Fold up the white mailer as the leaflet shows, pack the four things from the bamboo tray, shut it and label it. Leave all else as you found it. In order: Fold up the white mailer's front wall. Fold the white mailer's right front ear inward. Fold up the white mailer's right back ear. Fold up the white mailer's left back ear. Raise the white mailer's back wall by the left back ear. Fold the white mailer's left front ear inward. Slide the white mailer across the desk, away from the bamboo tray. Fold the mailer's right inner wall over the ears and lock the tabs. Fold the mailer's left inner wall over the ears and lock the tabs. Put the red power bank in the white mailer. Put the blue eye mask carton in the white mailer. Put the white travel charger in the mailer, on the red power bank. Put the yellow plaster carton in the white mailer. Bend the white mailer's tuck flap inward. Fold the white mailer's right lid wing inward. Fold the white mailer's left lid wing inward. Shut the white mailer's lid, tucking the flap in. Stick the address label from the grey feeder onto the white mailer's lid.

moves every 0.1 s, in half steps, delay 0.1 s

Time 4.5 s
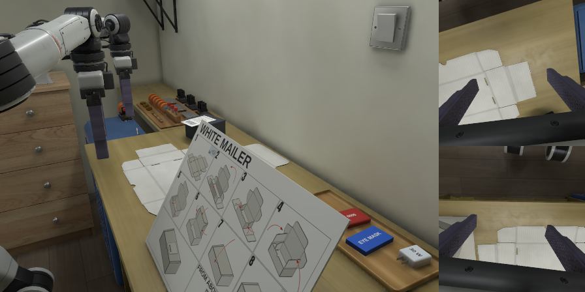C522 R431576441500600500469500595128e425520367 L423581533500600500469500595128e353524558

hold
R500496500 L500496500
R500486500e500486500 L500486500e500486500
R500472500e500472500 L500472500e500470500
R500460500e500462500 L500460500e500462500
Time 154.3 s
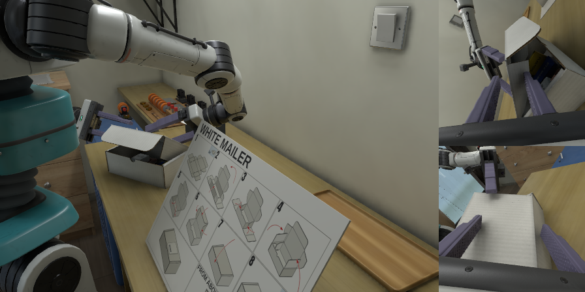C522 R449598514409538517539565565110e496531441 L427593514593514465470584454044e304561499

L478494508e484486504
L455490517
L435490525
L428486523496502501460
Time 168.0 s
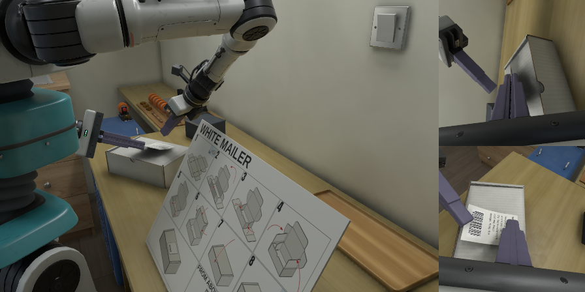C522 R454595509443571542560500580000e513506422 L443597492592535520475588459000e314559509

R496530501502500499500e495518510
R502520499
R500516500
hold
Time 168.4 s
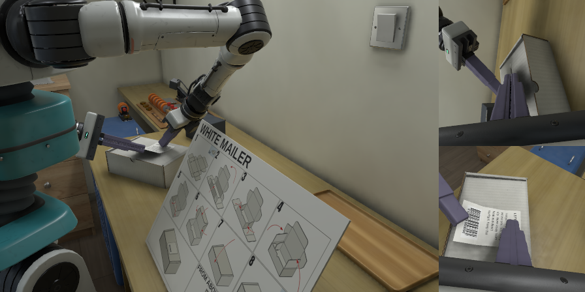C522 R453603510443571542560500580000e512511425 L443599492591537519474587457000e314560509

hold
L499500498500500500512
hold
hold
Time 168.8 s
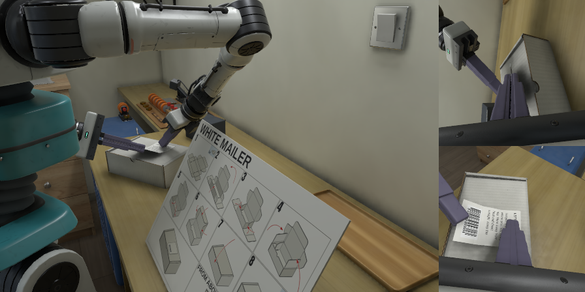C522 R453603510443570543560500580000e512512424 L443599492591537519474587458000e314560509

hold
hold
hold
L498500501
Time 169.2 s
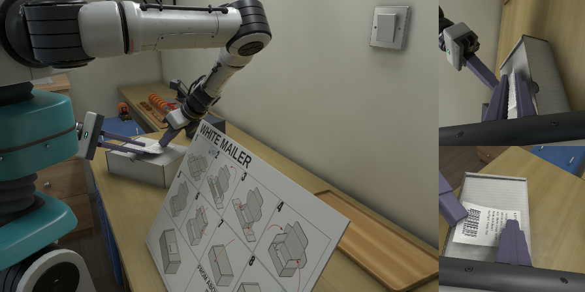C522 R453603510443570543560500580000e512512424 L443599492591537519474587458012e314560509

L484494497
L468488495
L459484494
R500508500 L459482498500500500538
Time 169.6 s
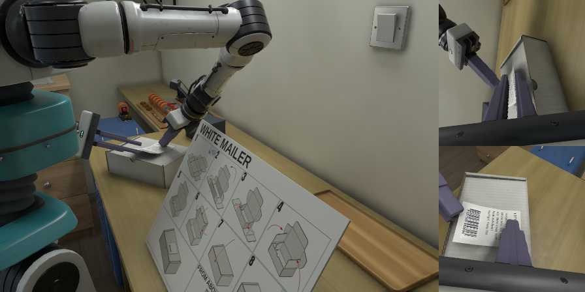C522 R453603511443570543560500580000e512512424 L439598491591537519474587458012e310558509

R500496500 L448478520
R498484494 L435472544
R480482469 L429468555
R468496444 L429468555
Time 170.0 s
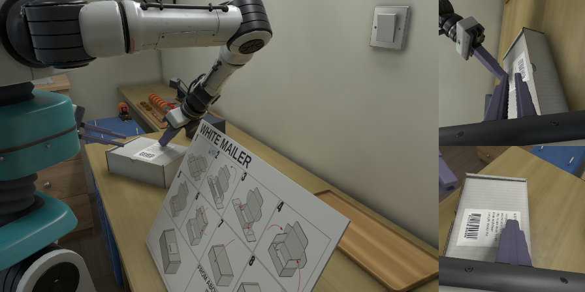C522 R453601510443571542560500580000e512510424 L427593495591537519474587458012e298548509

R476514460 L431470554
R491526486 L431470556
R499520498 L433470555499500498500
L436472550
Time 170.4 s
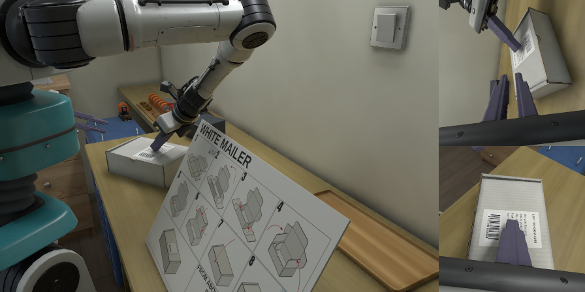C522 R448603502444571543560499580000e513509422 L413586506591537519474587458014e283527505

R502500499 L437474549
R502488499 L440474550
R490480485 L454480537500500500500
R472486455 L480488514
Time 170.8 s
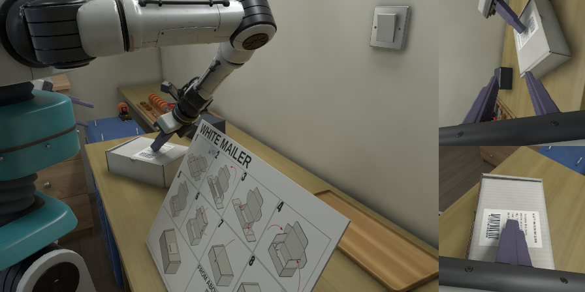C522 R448602502443571542560500580000e513508421 L396580519591537519474587458050e277508501

R471504451
R484524476
R496528495
R500514500
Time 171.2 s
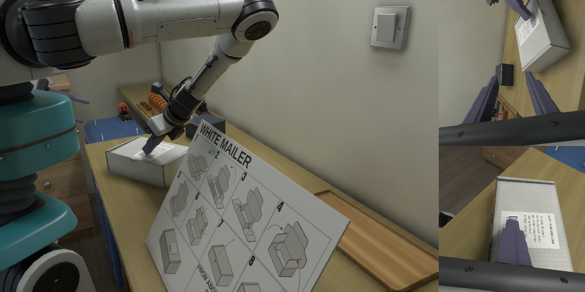C522 R443603494444571543560499580000e514505420 L394578520591537519474587458050e276504500

hold
hold
hold
hold
R504474499
